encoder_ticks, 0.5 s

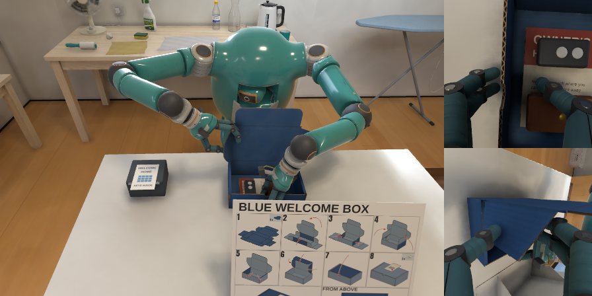R joints 97 82 -57 105 133 -67 -58, 483 -131 178, -12 71 -69, -9 69 72, 47, tips 0 -32 146, 12 32 146, -12 32 147. L joints 100 38 -58 75 -95 79 -125, 594 -13 32, 1 -35 -94, -100 1 -2, 48, tips 0 33 145, 12 -32 147, -12 -32 147. Torso joints 342. Base. Camera 1168 -171 734, -77 2 -64, 2 100 1
3146,2981,1404,3246,3561,1288,1389,47,0,-32,146,12,32,146,-12,32,147,3190,2477,1389,2907,970,2947,624,48,0,33,145,12,-32,147,-12,-32,147,342,0,0,2048

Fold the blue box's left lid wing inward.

3122,3143,1435,3299,3593,1339,1546,48,0,-33,146,12,32,146,-12,32,147,3180,2476,1380,2913,952,2932,627,50,0,35,147,12,-32,147,-12,-32,147,341,0,0,2048
